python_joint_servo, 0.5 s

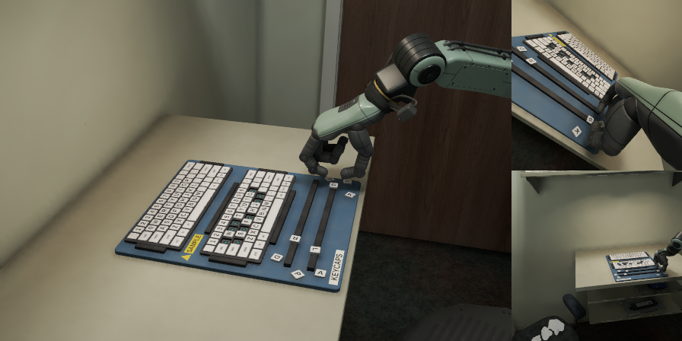R joints -60 -9 112 -22 -74 37, 342 342 32, 0 0 -100, 92 40 0, 10, tips 22 36 129, 24 77 131, 8 52 89, -13 48 79. Torso joints 728. Base. Camera -91 1157 537, 53 -70 -47, -80 -61 0
arm.servo_j([-1.051, -0.152, 1.963, -0.383, -1.288, 0.648])
arm.gripper.move(0.010)
arm.move_thumb(0.022, 0.036, 0.129)
arm.move_index(0.024, 0.077, 0.131)
arm.move_middle(0.008, 0.052, 0.089)
arm.move_ring(-0.013, 0.048, 0.079)
torso.move(0.728)
base.move(0.000, 0.000, 0.000)

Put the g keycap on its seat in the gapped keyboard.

arm.servo_j([-1.065, -0.150, 1.913, -0.391, -1.246, 0.671])
arm.gripper.move(0.007)
arm.move_thumb(0.022, 0.039, 0.129)
arm.move_index(0.024, 0.073, 0.131)
arm.move_middle(0.008, 0.053, 0.089)
